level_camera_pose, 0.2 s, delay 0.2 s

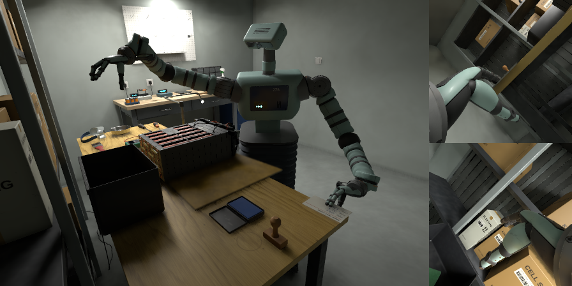R -360 47 782, -23 91 -36, -49 -42 -76, 81, tips 13 -10 103, 18 90 104, 3 90 105. L 374 496 641, -63 64 -44, 53 77 37, 81, tips 13 6 104, 18 -86 105, 4 -89 105. Camera 1269, -2 34 94, 100 6 0
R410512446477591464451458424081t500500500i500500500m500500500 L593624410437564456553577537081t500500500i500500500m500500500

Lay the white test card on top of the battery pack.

R410511446 L590617407429549450541587528060t500480500i500499499
